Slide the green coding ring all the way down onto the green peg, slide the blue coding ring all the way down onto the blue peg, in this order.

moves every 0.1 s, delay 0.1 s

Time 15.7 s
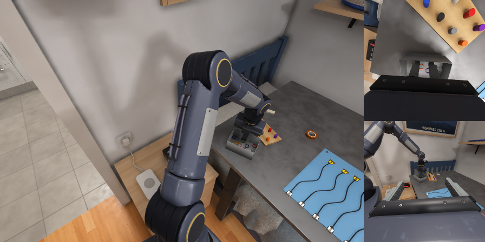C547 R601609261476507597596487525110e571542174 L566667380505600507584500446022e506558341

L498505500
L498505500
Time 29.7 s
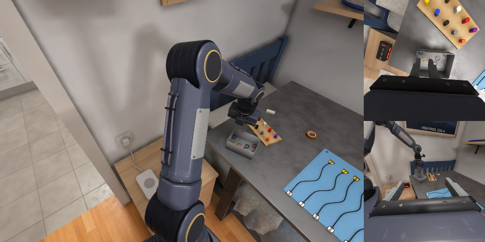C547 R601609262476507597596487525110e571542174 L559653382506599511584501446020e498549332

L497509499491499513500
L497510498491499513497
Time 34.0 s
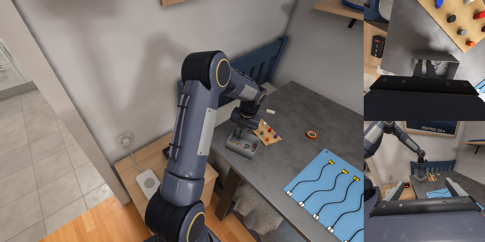C547 R601609262476507597596487525110e571542174 L561664383500600500584500446010e506558341

L499510500
L498510500
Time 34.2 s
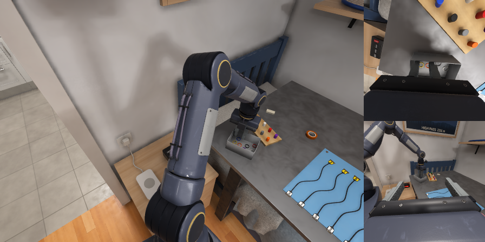C547 R601609262476507597596487525110e571542174 L562666383500600500584500446025e507559342

L498510500
L498509499500501500500
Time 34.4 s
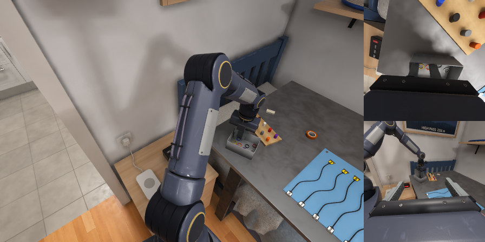C547 R601609262476507597596487525110e571542174 L562669383500600500584500446025e507560342

L499507499
L499506499
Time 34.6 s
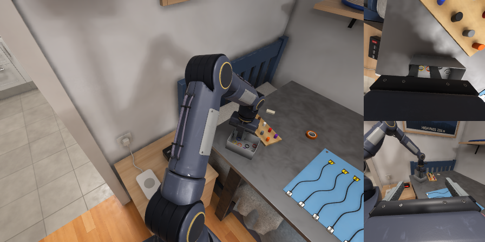C547 R600609262476507597596487525110e571542174 L561671383500600500584500446025e508561343

L498506499
hold
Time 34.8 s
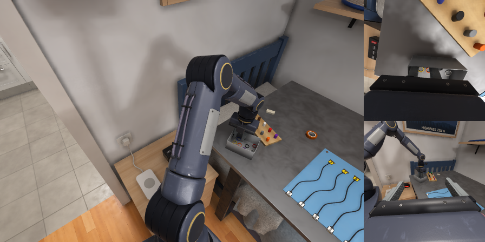C547 R600609262476507597596487525110e571542174 L561672383500600500584500446025e509562344

L499502499
hold
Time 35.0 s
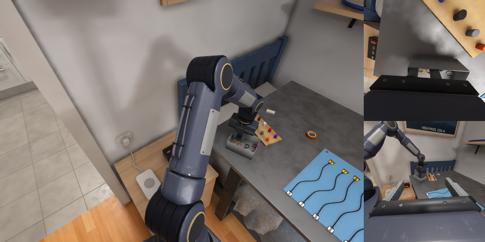C547 R600609262476507597596487525110e571542174 L561673383500600500584500446025e509562344

hold
L499501499500500500493
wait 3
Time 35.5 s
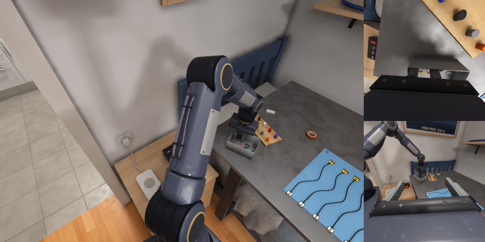C547 R601609262476507597596487525110e571542174 L561673383500600500584500446025e509562344

hold
L498501499500500499493
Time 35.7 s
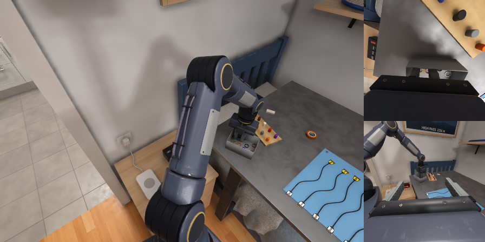C547 R601609262476507597596487525110e571542174 L562673383500600500584500446019e509562344

hold
L498501499500500500493
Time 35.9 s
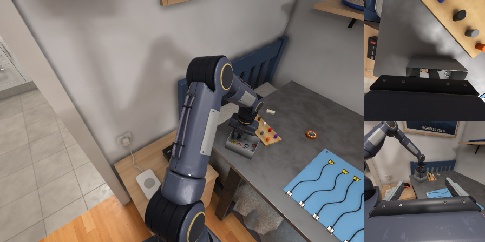C547 R601609262476507597596487525110e571542174 L562673383500600500584500446018e508562344

L498494498500500501504
L499483497
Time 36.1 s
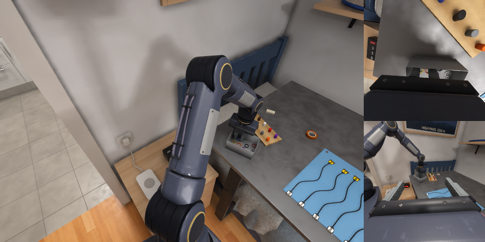C547 R601609262476507597596487525110e571542174 L561673383500600500584500446018e508562343

L500470496
L500461496e503498497
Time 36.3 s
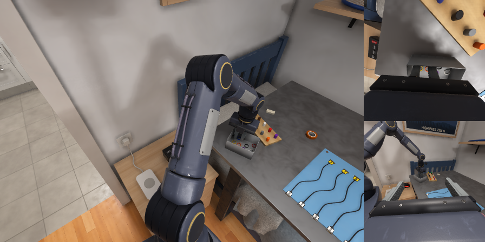C547 R600609262476507597596487525110e571542174 L562669382500600500584500446018e508560342

L507466506
L518479522
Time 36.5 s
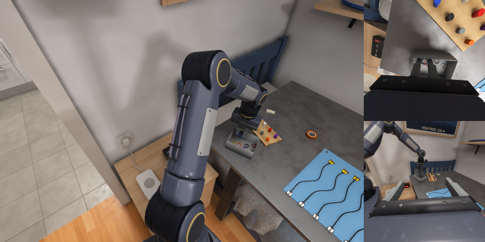C547 R600609262476507597596487525110e571542174 L562659382500600500584500446018e505556340

L526492533
L528500538
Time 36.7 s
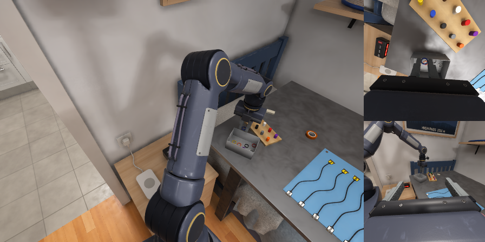C547 R601609262476507597596487525110e571542174 L566656387500600500584500446018e507558341

L525506535
L521510529
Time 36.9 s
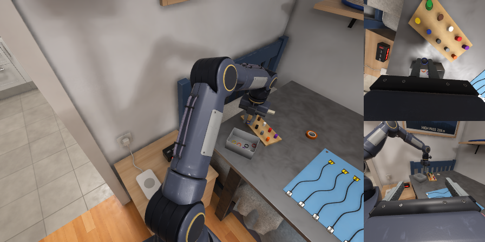C547 R601609262476507597596487525110e571542174 L572655395499600499584500446018e513565345

L515512520
L508512511
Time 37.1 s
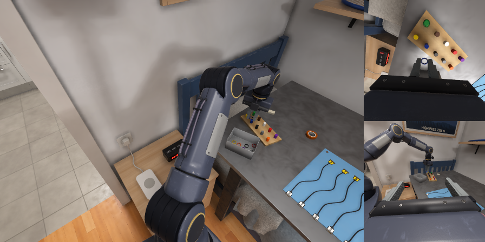C547 R600609262476507597596487525110e571542174 L578657402499600499584500446018e519573348

L503510504
L500507500
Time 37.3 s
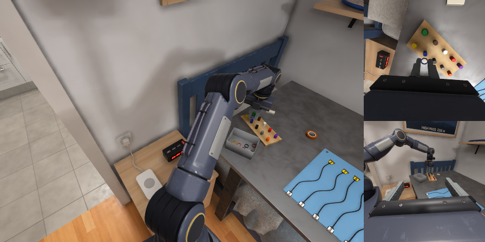C547 R600609262476507597596487525110e571542174 L580660405499600499584500446018e522578349

L498503499
hold
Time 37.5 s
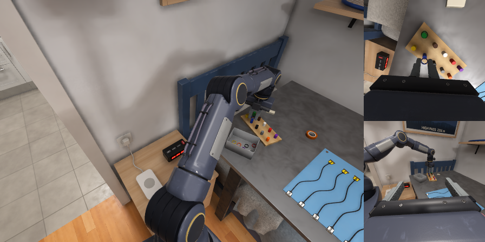C547 R600609262476507597596487525110e571542174 L581661406500600500584500446018e523580350

hold
hold
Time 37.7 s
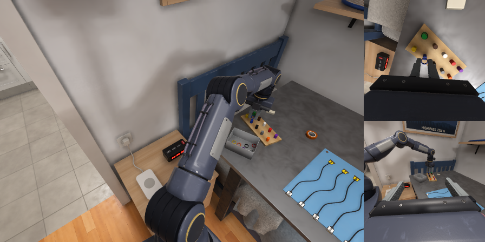C547 R600609262476507597596487525110e571542174 L581661406500600500584500446018e523580350

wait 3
L497503495
hold
hold
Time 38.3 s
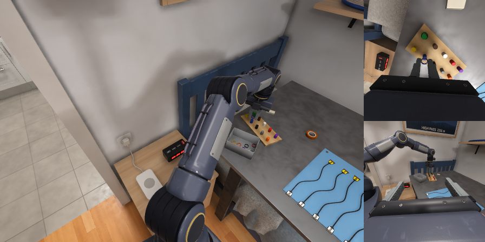C547 R600609262476507597596487525110e571542174 L582661406500600500584500446018e523580350

hold
L497503495
L497504495
L497505495
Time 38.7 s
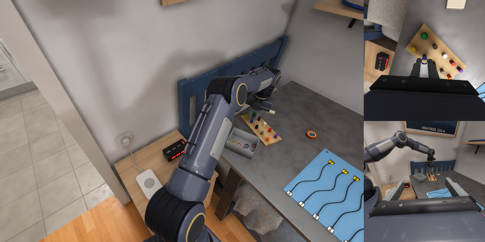C547 R600609262476507597596487525110e571542174 L582661406500600500584500446018e523580350

L496506495
L496507495
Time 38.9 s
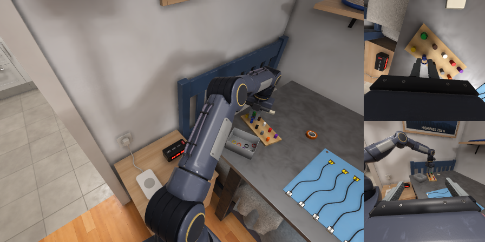C547 R600609262476507597596487525110e571542174 L582662406500600500584500446018e523580350

L496506496
L497506496
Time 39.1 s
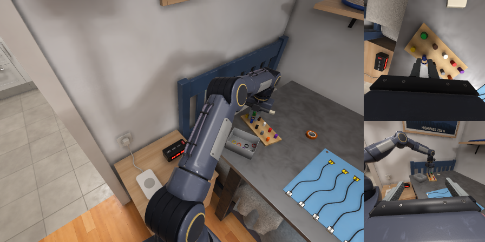C547 R600609262476507597596487525110e571542174 L582663406500600500584500446018e523581350

L497507496
L497507496
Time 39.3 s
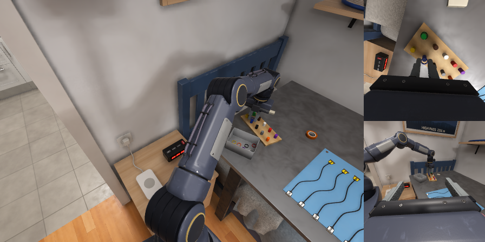C547 R600609262476507597596487525110e571542174 L582664406500600500584500446018e523581350

L497506496
L497506496
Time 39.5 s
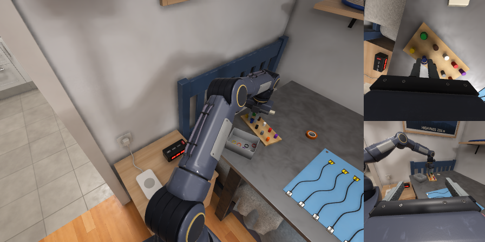C547 R600609262476507597596487525110e571542174 L582665406500600500584500446018e523582350

L497507496
L497507496
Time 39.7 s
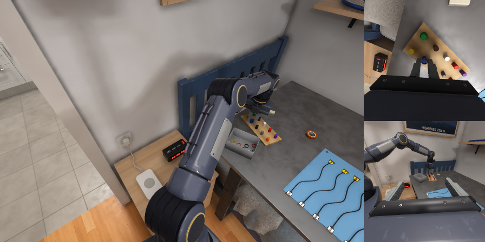C547 R600609262476507597596487525110e571542174 L582667406500600500584500446018e524582351

L497507496
L497507496
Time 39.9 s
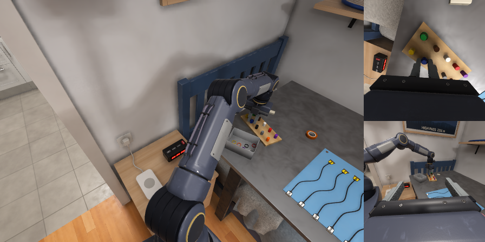C547 R600609262476507597596487525110e571542174 L582668406500600500584500446018e524583351

L497506497
L497505497
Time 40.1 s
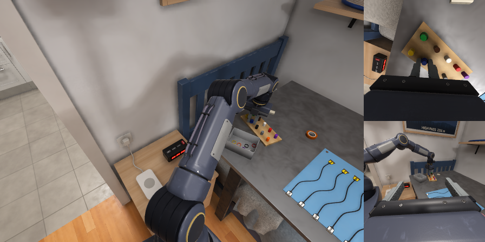C547 R600609262476507597596487525110e571542174 L582669406500600500584500446018e524584351

hold
hold
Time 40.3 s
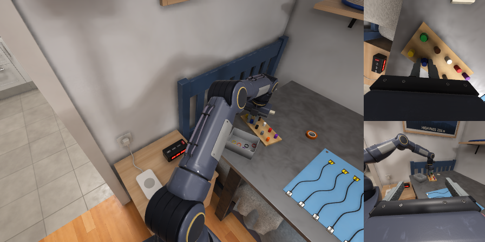C547 R600609262476507597596487525110e571542174 L582670406500600500584500446018e524584351

L497501496500500500510
L497501495500500500509
hold
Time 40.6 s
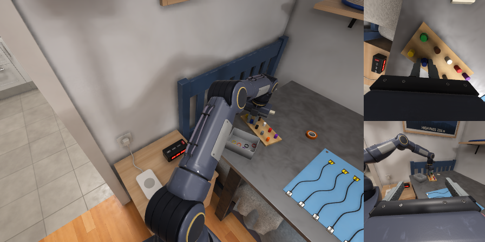C547 R600609262476507597596487525110e571542174 L582670406500600500584500446018e524584351

L497501496
hold
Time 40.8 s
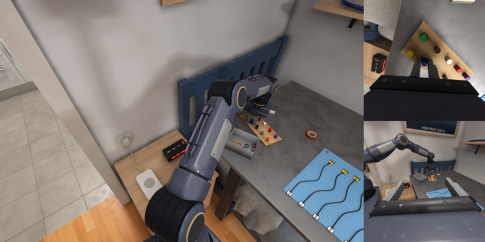C547 R600609262476507597596487525110e571542174 L582670406500600500584500446018e524584351

hold
L496500496
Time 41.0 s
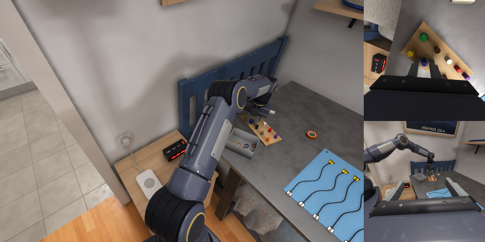C547 R600609262476507597596487525110e571542174 L582670406500600500584500446027e524584351

L496492496
L497481496
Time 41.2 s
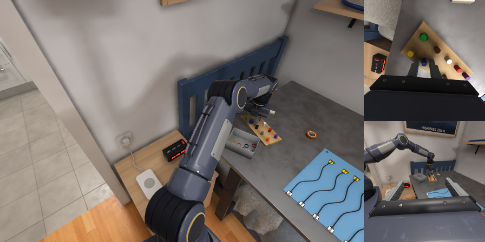C547 R600609262476507597596487525110e571542174 L581670406500600500584500446027e524583351

L496472495
L495467494500500500500
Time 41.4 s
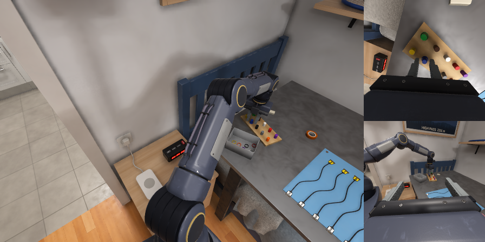C547 R600609262476507597596487525110e571542174 L582664406500600501584500446027e523580350

L492468491503500497500
L490472487507500495500
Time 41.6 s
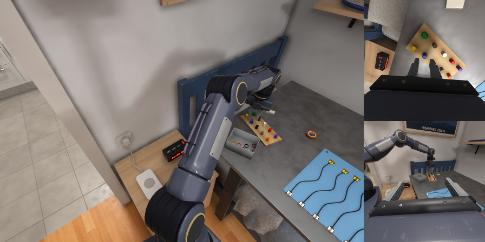C547 R600609262476507597596487525110e571542174 L581658406500600501584500446027e522577349

L488473485511500492500
L487474482512500491500
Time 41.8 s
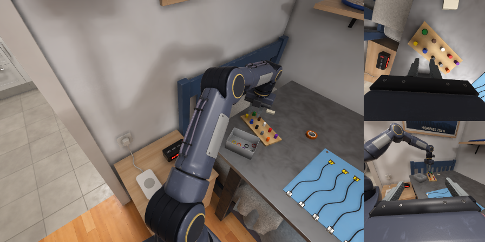C547 R600609262476507597596487525110e571542174 L579652403504600506584500446027e517568345

L486476482512500491500e484479487
L487479484510500492500e488485489
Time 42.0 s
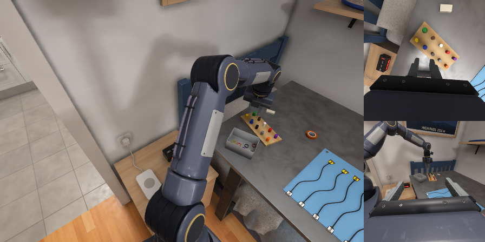C547 R600609262476507597596487525110e571542174 L577646400511598515584499446027e509558340

L490485488507500494500
L493491491505500496500
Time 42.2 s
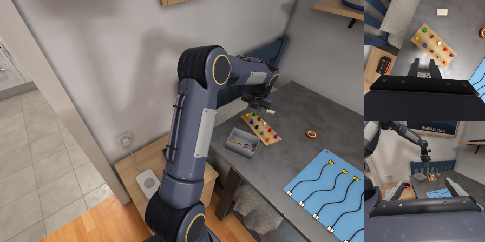C547 R600609262476507597596487525110e571542174 L574641396517596523584498446027e502552335

L496496495
hold
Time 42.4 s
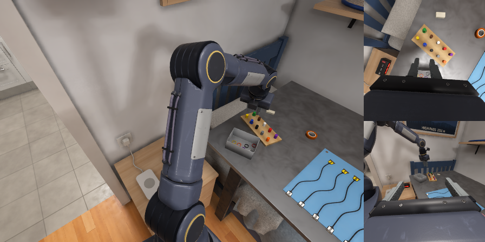C547 R601609262476507597596487525110e571542174 L573639394521594528584498446027e499548332

hold
hold
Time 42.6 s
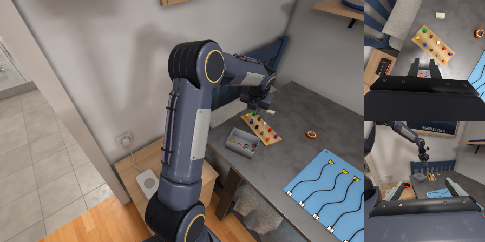C547 R601609262476507597596487525110e571542174 L573638394521594528584498446027e499548332

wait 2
L498500500
hold
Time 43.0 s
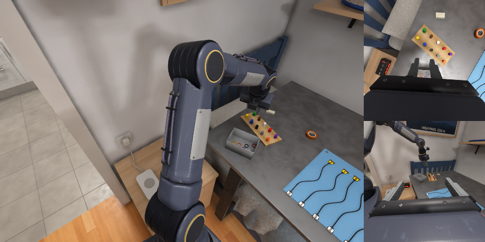C547 R601609262476507597596487525110e571542174 L573639394521594527584497446027e499549332

hold
L498500499
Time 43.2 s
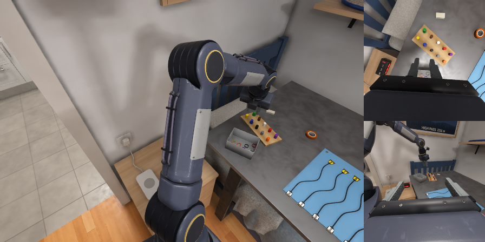C547 R601609262476507597596487525110e571542174 L573639394520594527584497446027e499549332

hold
hold
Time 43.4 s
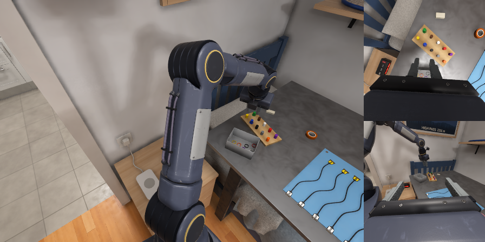C547 R601609262476507597596487525110e571542174 L573638394520594527584497446027e499549332

hold
hold
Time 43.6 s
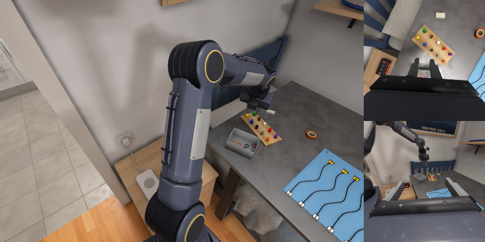C547 R601609262476507597596487525110e571542174 L573638394520594527584497446027e499549332

hold
hold
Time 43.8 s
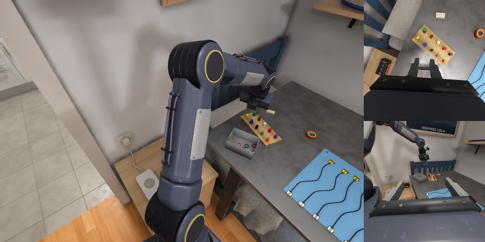C547 R601609262476507597596487525110e571542174 L573638394520594527584497446027e499549332

done
